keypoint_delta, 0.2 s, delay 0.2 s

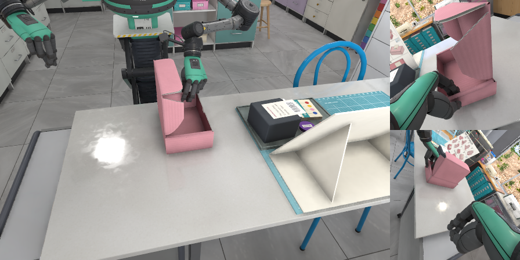R -422 333 684, -1 100 -7, 89 -2 -45, 0, tips 14 39 120, 24 50 126, 4 48 125, -10 44 54, -22 43 49. L -27 482 736, -22 97 -7, -31 -1 95, 3, tips 15 -38 124, 25 -55 125, 7 -57 125, -10 -43 56, -22 -41 51. Base. Camera 1284, 1 65 76, 100 -2 0

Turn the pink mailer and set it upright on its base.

R500500500t505532482i494482490m499483488r500498504l501498504 L500500500499500505502500495t500503500i500497499m500497500r500500500l500500500 B500500500
